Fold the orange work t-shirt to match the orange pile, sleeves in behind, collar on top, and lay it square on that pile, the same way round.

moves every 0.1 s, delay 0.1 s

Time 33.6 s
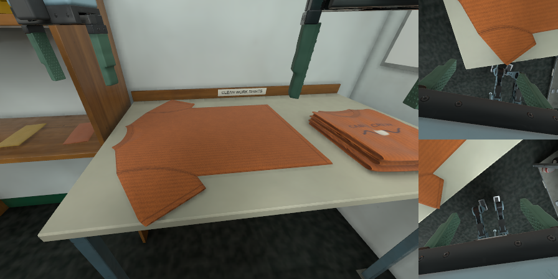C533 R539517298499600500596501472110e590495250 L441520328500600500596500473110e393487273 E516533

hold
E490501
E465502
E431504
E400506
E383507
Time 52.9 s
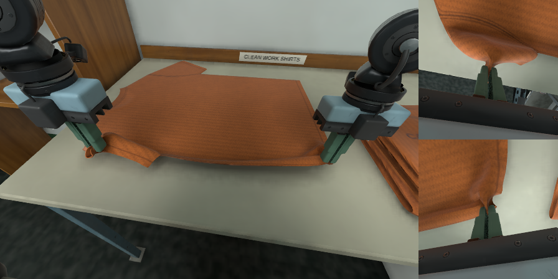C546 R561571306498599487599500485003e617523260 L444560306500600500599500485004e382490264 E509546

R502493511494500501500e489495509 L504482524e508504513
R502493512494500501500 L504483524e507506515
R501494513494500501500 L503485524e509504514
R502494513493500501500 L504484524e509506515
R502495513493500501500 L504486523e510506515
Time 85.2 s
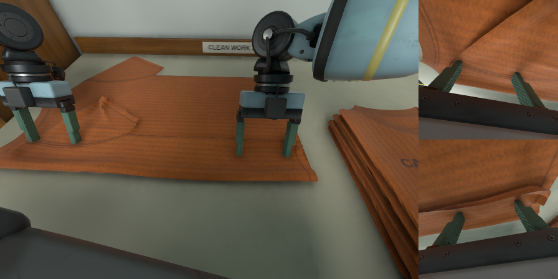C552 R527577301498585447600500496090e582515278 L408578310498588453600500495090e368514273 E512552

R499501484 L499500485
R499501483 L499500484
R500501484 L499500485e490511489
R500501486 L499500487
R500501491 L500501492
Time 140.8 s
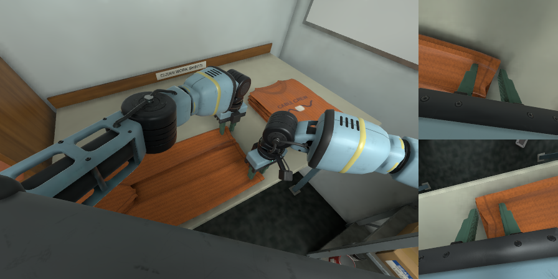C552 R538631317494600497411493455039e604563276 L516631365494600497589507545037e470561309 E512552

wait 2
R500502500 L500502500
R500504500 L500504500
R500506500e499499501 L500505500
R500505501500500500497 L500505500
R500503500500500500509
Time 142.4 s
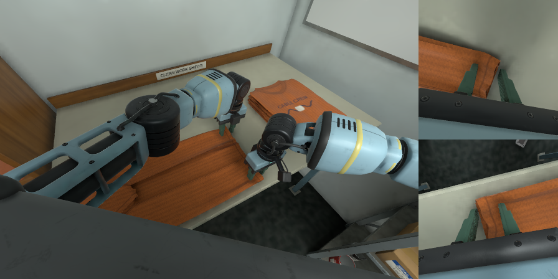C552 R538633317494600497411493455038e604563277 L516633365494600497589507545037e471562308 E512552

L497502499
R498502499500500500492 L498502499500500500492
R498502498 L498502499
R498502498500500499495 L498502499500500499496
R498502498 L497502499
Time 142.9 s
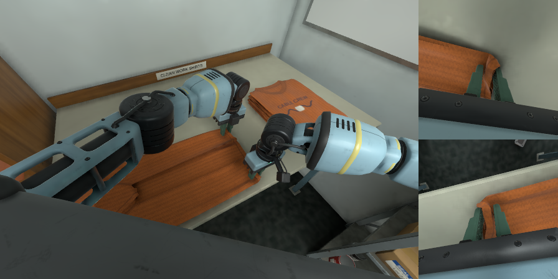C552 R537633317493600497411493455020e604563277 L515632364493600497589507545019e468562310 E512552

R498502499499500500495 L497502499499500500494
R497502499 L497502499
R497503499500500500496 L498503498500500500496
R497503498
R497502498 L497503499
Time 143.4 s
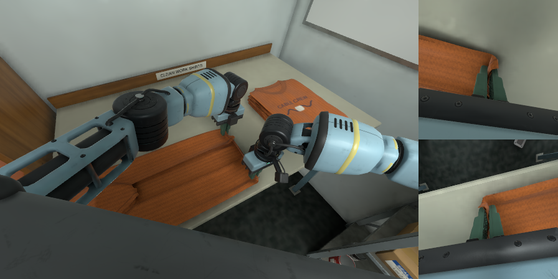C552 R535632316493600497411493455006e603563277 L513632363494600497589507545006e464562311 E512552

R497503498 L497503499
R497503498 L496503499e494497503
hold
hold
hold
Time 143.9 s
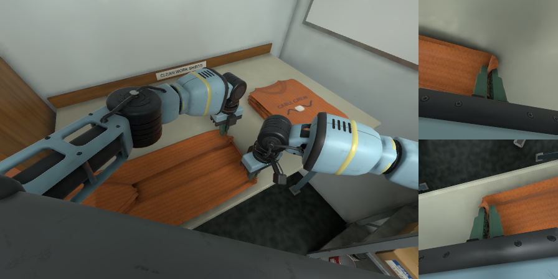C552 R534633315494600497411493455006e602563278 L512632363494600497589507545006e462560312 E512552

R496498497500500499500 L495498498500500499500
R491492495 L491492495
R488487495501500498500 L487487495501500498500
R487485494501500498500 L487485494501500498500
R486484493501500498500 L486484493501500498500
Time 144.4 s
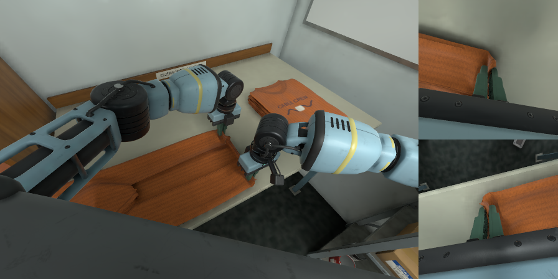C552 R531629314495600498411495455005e601562279 L509629361495600498589505545005e453558315 E512552

R486483493501500497500 L486482492500500498500
R484481492501500497500 L484481492500500497500
R483480491501500497500 L483481492501500497500
R482479492501500498500 L482479492501500497500
R482479492501500498500 L482479491501500498500
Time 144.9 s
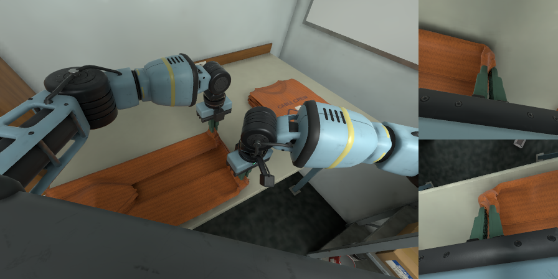C552 R523620310500600500411500455005e595557283 L501620357500600500589500545005e435552318 E512552

R482479491501500497500 L482478491501500498500e469485498
R481478490501500496500 L481478491501500497500e469485497
R480478491502500497500 L480478491501500497500
R480479491502500497500 L480479490501500497500
R481479491501500497500 L480479490501500497500
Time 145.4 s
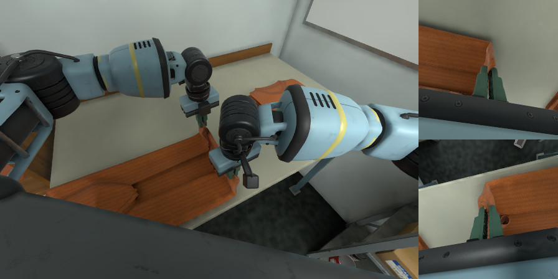C552 R514609305505600502411505455005e585551288 L492609353505600503589494545005e419546317 E512552

R480479491501500497500 L480479491501500497500
R480480491502500497500 L480480491501500497500
R481480491502500497500 L481480491501500497500
R482480491501500497500 L481481491501500497500
R482481491501500497500e476482503 L482481491501500497500
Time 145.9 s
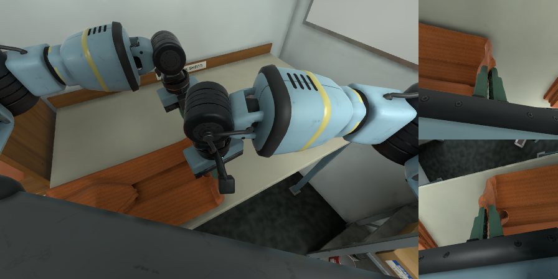C552 R502597300511599506411512455005e573544292 L480597347511599506589487544005e403541313 E512552

R482482491501500497500e477477502 L482482491501500498500
R483483492501500497500e478472500 L483482492501500498500e479491488
R484484492501500497500e479478499 L484483492501500498500
R485483493502500498500e480482498 L485483493501500497500
R486486493501500498500e482482497 L486487493501500498500
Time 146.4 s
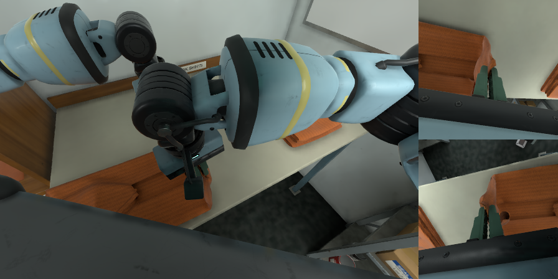C552 R494588296516598508412518456005e561532292 L472587343516598508588482544005e391537307 E512552

R488486495501500498500e484476495 L488486495501500498500
R489489495501500498500e486483496 L489489495501500498500
R490490496e488490497 L490491495
R494494498 L494493497
R499498499
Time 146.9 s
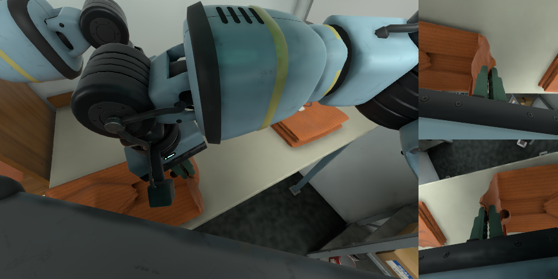C552 R486580292519598510413522456005e552523290 L464580339520598510587478544005e384536301 E512552

R501501500
hold
hold
L500500500
R501500501 L501500501 B499501500
R502500501 L502500502
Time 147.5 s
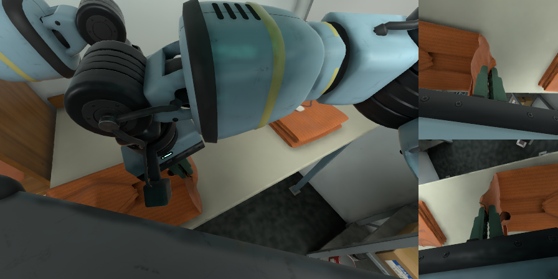C552 R486579292519598510413522456005e552523290 L464579339520598510587478544005e384536301 E512552

R502500501 L502500501 B498502500
R503500502 L503500502 B497503500
R504500502 L503500502 B497503499
R504500502 L503500503 B497504499
R505500503 L505500503 B496504499
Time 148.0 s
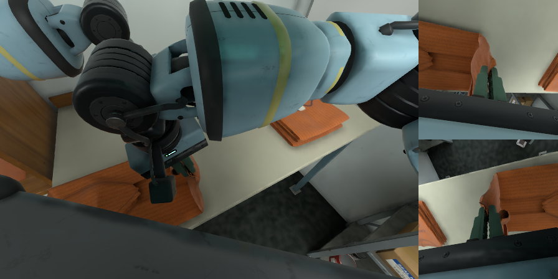C552 R487579293519598510413522456005e553523290 L465579340519598510587478544005e385536302 E512552

R505500504 L506500504 B495505500
R506500504 L506500504 B495506500
R507500504 L506500504 B494506499
R507500505 L507500505 B493507499
R508500506 L508500505 B493507499
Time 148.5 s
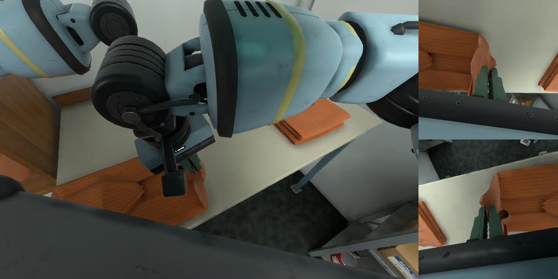C552 R490579295519598510413522456005e557523291 L468580342519598510587478544005e388536304 E512552

R508500506500499499500 L508500505 B493507499
R509500506 L509500506 B492508499
R510500506 L509500506500499500500 B492509499
R510500506 L509500506 B491509499
R509500507 L510500507 B491509499
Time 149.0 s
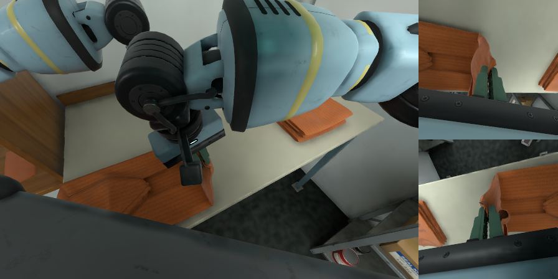C552 R495579298520597510413522455005e561523291 L473579345519598510587478544005e392535307 E512552

R511500508 L511500508 B490510499
R512500508 L511500507 B490511499
R512500507 L511500508 B490511499
R511500508 L511500508 B490511499
R513500509 L512500508 B489511499
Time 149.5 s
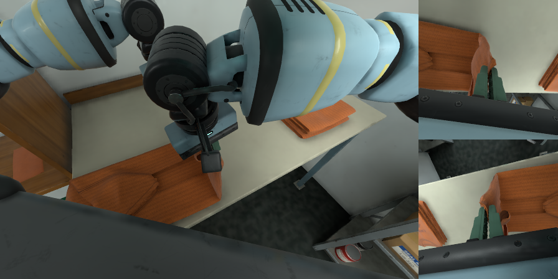C552 R500579302520598510413522455005e566524290 L478580349519598510587478545005e398535310 E512552

R513500509 L513500508 B489512499
R513500508500499500500 L513499508500499499500 B489512498
R513500509 L512500509 B488512498
R513500509 L513500510e515495505 B488512499
R513499509 L513500509e516494505 B488512499
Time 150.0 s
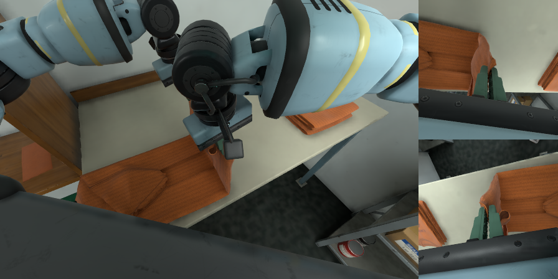C552 R508580307520598510414522455005e573524289 L485580354520598510586478546005e406536313 E512552

R513499509 L513499509e514498504 B488512498
R514500510 L513500509 B488513498
R514500509 L513500509 B488513499
R514500510500499500500 L514500510 B488513499
R513500510 L514500509 B488513499
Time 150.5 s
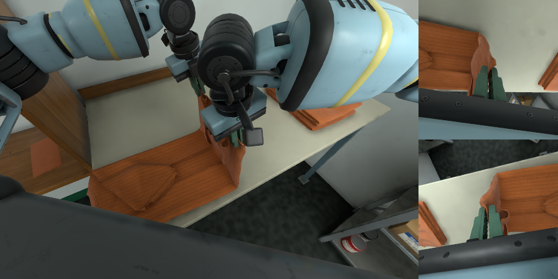C552 R515579312520598510414522455005e579525288 L492579359520598510586478546005e414534316 E512552

R514500509 L513500509501499500500 B488513498
R514500509 L513501510 B488512498
R513500510 L513500509 B488512499
R514500510 L513500509 B488512499
R513500509 L513500509 B488513499
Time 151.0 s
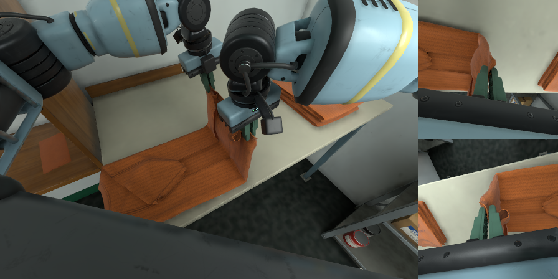C552 R523579317520598510414522454005e585526287 L500579364520597511586478546005e423534317 E512552

R513500509 L512500509500499500500 B489512498
R512500509501499500500 L512500509 B489512498
R513500509 L513500509 B489512499
R513500508 L512500508 B489511499
R511500508500500500500 L511499508 B490511499
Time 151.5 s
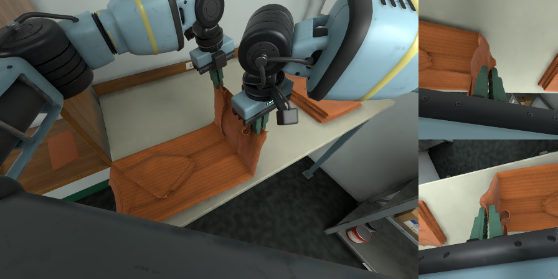C552 R530579322520597511414522453005e589526285 L506580369519598510586478547005e433535318 E512552

R511500508 L511500508 B490511499
R511500509 L511500509 B490510499
R510500508 L510500508 B490509499
R510500507 L511500507 B491509499
R510500506 L510500506 B492509499
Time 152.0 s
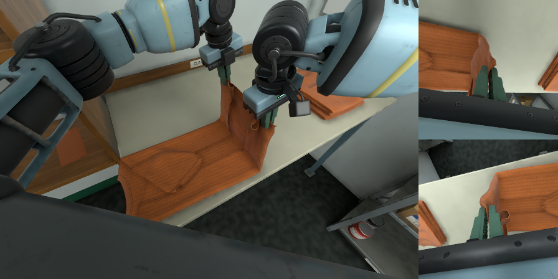C552 R536579326520597511414522453005e593527283 L512579373520598510586478547005e443535318 E512552

R510500507500499500500 L509500507 B492509499
R509500507 L508500507500499500500 B492509499
R508499506 L507500505 B493508499
R508500505 L507500505 B493507499
R507500505 L507500506 B493506499
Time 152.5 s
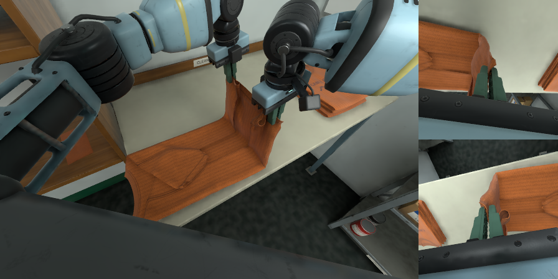C552 R541579330519597511415522453005e595528283 L517579376519598510585478547005e452535316 E512552

R507500505 L507500505 B494506499
R506499504 L506500504 B495506499
R505500504 L505500504 B495505500
R504501504 L504500504 B496504500
R504500503 L505500503 B497504500
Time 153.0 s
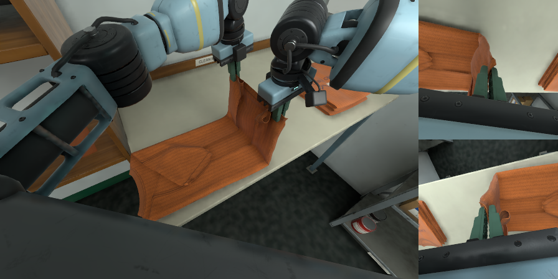C552 R544579332519597511415522453005e597528282 L520579379519598510585478548005e461535314 E512552

R504500502 L504500502 B497503499
R503500502 L503500502 B497502499
R502500501 L502500502 B498502500
hold
R501500501
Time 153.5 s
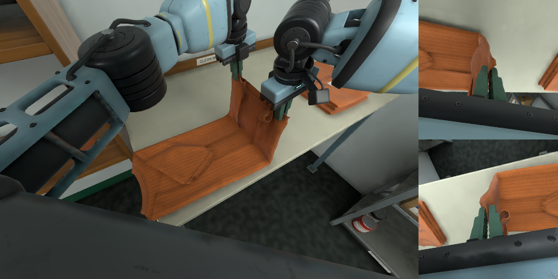C552 R546579333519597511415522453005e597528282 L522579380520598511585478547005e468535311 E512552

hold
hold
hold
hold
hold
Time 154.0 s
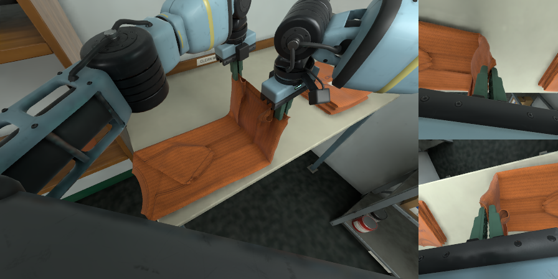C552 R546579334519597511415522453005e597528282 L522579380519598511585478547005e468535311 E512552

hold
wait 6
R496496498500500499500 L496496498500500499500
R492492496501500498500 L492491496501500499500
R487488494 L487487495501500498500
R486487493501500498500 L487486493501500497500
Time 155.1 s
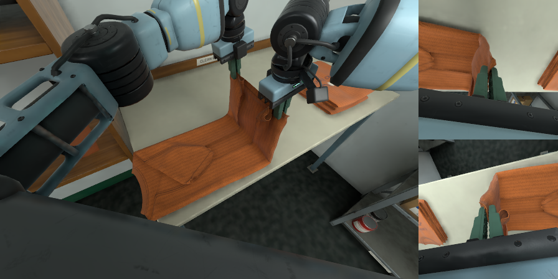C552 R544577332521597512415524453005e596527282 L520577379520597512585477547005e461534313 E512552

R486485492501500497500 L485485492501499497500
R484484491501500497500 L484484490501500497500
R482484490502500497500e486482501 L482484490501500497500
R480484490502500497500e484476500 L480484489501500497500
R480486489502500497500 L479485488502500497500
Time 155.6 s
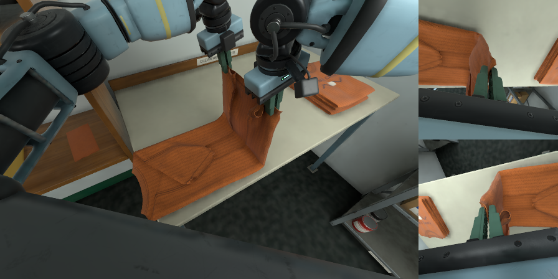C552 R535569328526596515417530454005e590521283 L511569374525596514583471547005e441532317 E512552

R479490489501500497500e481480499 L479489489502500497500
R479495489501500497500e478479499 L478496489501500497500
R479498489502500497500e478484500 L478499488501500497500
R478504488502500497500 L478505488501500497500
R478506488502500497500 L478506488502500497500e465504493
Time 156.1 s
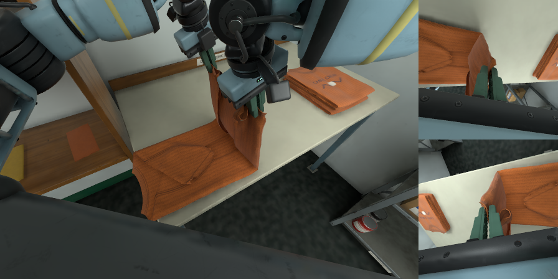C552 R525566322531594517418535454005e579510283 L500566368530594517582465546005e422532317 E512552

R478513488501500497500 L477513488501500497500
R478518488501500497500 L478517488501500497500
R478521488501500497500 L478521488501500497500
R479520489502500498500 L478520489501501497500
R480520489502500498500 L479520489501500497500
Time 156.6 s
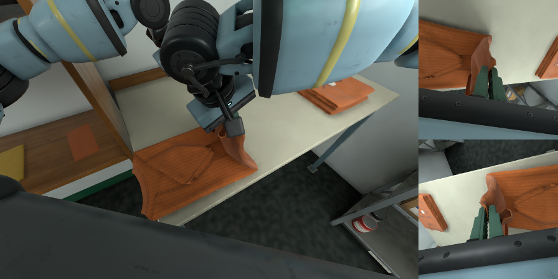C552 R512574315536591520421541456005e567512286 L487574361536591520579459545005e403537312 E512552

R481519489501500497500 L481519489501500497500
R481519490501500498500 L482519490501500498500
R482518491502500498500 L482519491501500498500
R484517492 L484517491501500498500
R485516492501499498500 L485515492501500498500
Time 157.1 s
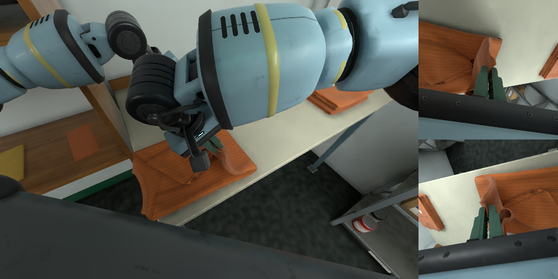C552 R502584310540589523422546457005e555516288 L477584356540589522577454544005e390544306 E512552

R487514493e484515503 L487514493501500498500
R490511494501500499500e488517504 L489512494501500499500
R494506497e493513503 L494507497
R498502499
R500500500500500500500
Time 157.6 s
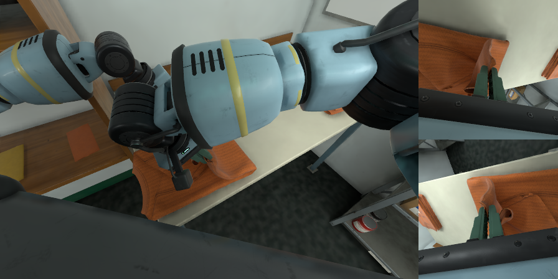C552 R496590307542588524423548457005e548523290 L472590353542588524576452543005e382548301 E512552

hold
hold
L500500500
R501500501 L501500500 B499501500
R502500501 L502500501
R502499501 L502500501 B498502499
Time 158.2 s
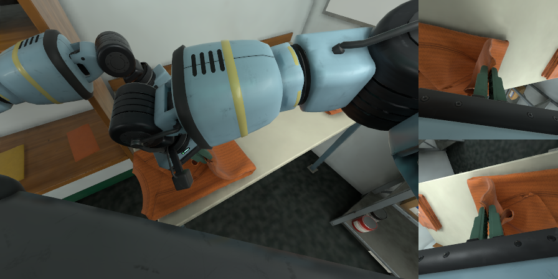C552 R496590307542588524424548457005e548523290 L472590353542588524576452543005e382547301 E512552

R503499502 L502500502 B498503499
R504500502 L503500502 B497503499
R504500503 L503500503 B496504500
R505500503 L505500503 B496504500
R505500503 L505499503 B495505499
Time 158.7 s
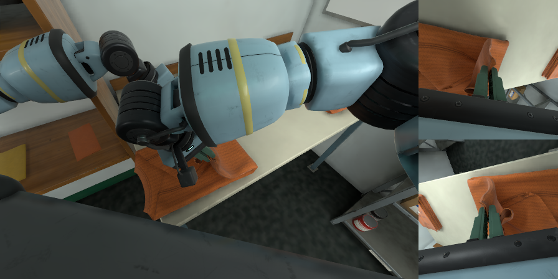C552 R498590309542588524424548457005e550523290 L474590355542588524576452543005e384548302 E512552

R505500504 L505500504 B495505499
R506500505500499500500 L506500505 B494506499
R507500505 L507500505e505496504 B494507499
R508500505 L507500505500499500500 B493507498
R508500506 L507499505 B493508498
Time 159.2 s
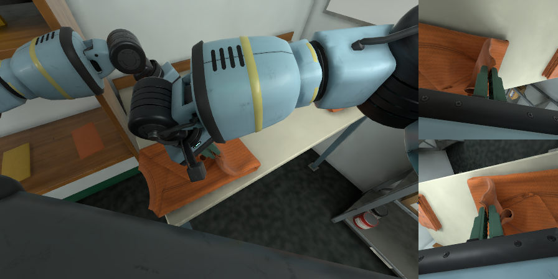C552 R501590311542588524424548457005e552523290 L477590357542588524576452543005e387547304 E512552

R508500506 L508500505 B492508498
R509500506 L508500506 B492509498
R510500507 L509500507 B491509498
R510500507 L509499507 B491509499
R510500507500499500500 L510500507 B490510499
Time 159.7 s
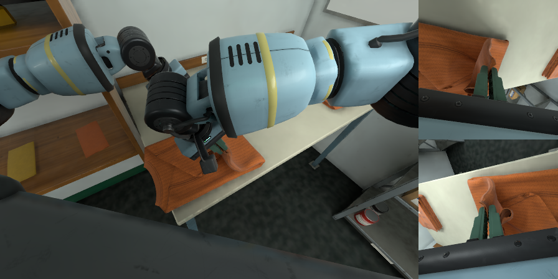C552 R507590314542588524424548457005e558523291 L482590360542588524576452544005e392547307 E512552

R511499508 L511500507500499499500 B490511498
R510499508 L510500508 B490511497
R510500508 L510500508 B490511498
R512501508 L511500508 B489511498
R512500509 L511500508 B489511498
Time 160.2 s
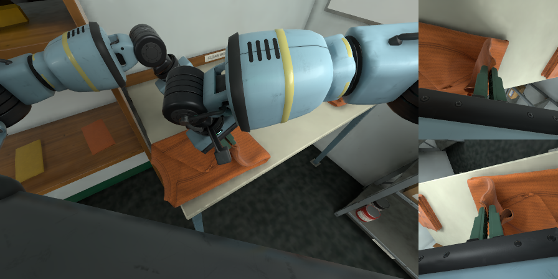C552 R512590318542588524424548456005e562523290 L487590364542587524575452545005e398547310 E512552

R512499509500499500500 L511499508501499500500 B489511498
R512500509 L511500509 B489512498
R513500509 L512500510 B488513497
R512500509 L512500509 B488513497
R513500509 L512500509500499500500 B488513498
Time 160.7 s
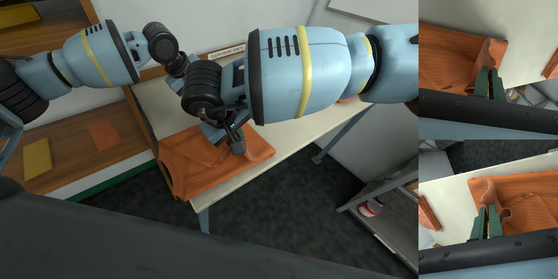C552 R519590324541588525425548455005e568523290 L493590369542587525575451545005e405547313 E512552

R513500510500499500500 L512500509 B488512498
R513500510 L512500510 B488512497
R514500510 L513500509 B488513497
R512500509 L512499509 B488513498
R512500510 L511500510 B488512498
